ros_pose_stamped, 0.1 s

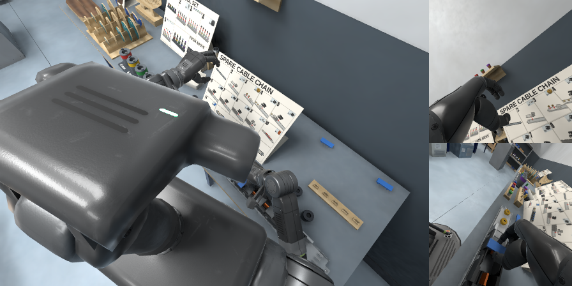R 259 -56 53, -1 1 -100, 34 94 1, 8, tips 15 30 124, 16 61 125, 6 45 63, -10 43 56, -22 42 50. L 469 200 330, 68 -19 -71, -68 18 -71, 41, tips 15 -19 124, 24 -75 125, 6 -74 125, -10 -40 66, -22 -39 59. Base. Camera 14 -88 817, 39 26 -88, 49 -87 -3
right_pose: {position: {x: 0.2594, y: -0.0559, z: 0.0535}, orientation: {x: -0.172, y: -0.985, z: -0.004, w: 0.008}}
right_gripper: {position: 0.0083}
right_thumb: {thumb_x: 0.0155, thumb_y: 0.0299, thumb_z: 0.1240}
right_index: {index_x: 0.0162, index_y: 0.0610, index_z: 0.1251}
right_middle: {middle_x: 0.0063, middle_y: 0.0454, middle_z: 0.0627}
right_ring: {ring_x: -0.0100, ring_y: 0.0433, ring_z: 0.0556}
right_little: {little_x: -0.0220, little_y: 0.0421, little_z: 0.0505}
left_pose: {position: {x: 0.4689, y: 0.2002, z: 0.3301}, orientation: {x: -0.560, y: 0.734, z: -0.307, w: 0.230}}
left_gripper: {position: 0.0408}
left_thumb: {thumb_x: 0.0153, thumb_y: -0.0189, thumb_z: 0.1241}
left_index: {index_x: 0.0236, index_y: -0.0748, index_z: 0.1249}
left_middle: {middle_x: 0.0063, middle_y: -0.0744, middle_z: 0.1252}
left_ring: {ring_x: -0.0102, ring_y: -0.0399, ring_z: 0.0660}
left_little: {little_x: -0.0217, little_y: -0.0390, little_z: 0.0594}
base: {forward: 0.0000, left: 0.0000, turn_left: 0.000}

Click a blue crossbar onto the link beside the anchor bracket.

right_pose: {position: {x: 0.2593, y: -0.0561, z: 0.0485}, orientation: {x: -0.172, y: -0.985, z: -0.004, w: 0.008}}
right_gripper: {position: 0.0000}
right_thumb: {thumb_x: 0.0171, thumb_y: 0.0484, thumb_z: 0.1181}
right_index: {index_x: 0.0185, index_y: 0.0429, index_z: 0.1183}
right_middle: {middle_x: 0.0062, middle_y: 0.0450, middle_z: 0.0631}
right_ring: {ring_x: -0.0103, ring_y: 0.0426, ring_z: 0.0559}
right_little: {little_x: -0.0216, little_y: 0.0421, little_z: 0.0504}
left_pose: {position: {x: 0.4688, y: 0.2003, z: 0.3301}, orientation: {x: -0.560, y: 0.734, z: -0.307, w: 0.229}}
left_gripper: {position: 0.0410}
left_thumb: {thumb_x: 0.0154, thumb_y: -0.0184, thumb_z: 0.1240}
left_middle: {middle_x: 0.0061, middle_y: -0.0752, middle_z: 0.1251}
left_ring: {ring_x: -0.0103, ring_y: -0.0399, ring_z: 0.0652}
left_little: {little_x: -0.0216, little_y: -0.0391, little_z: 0.0596}
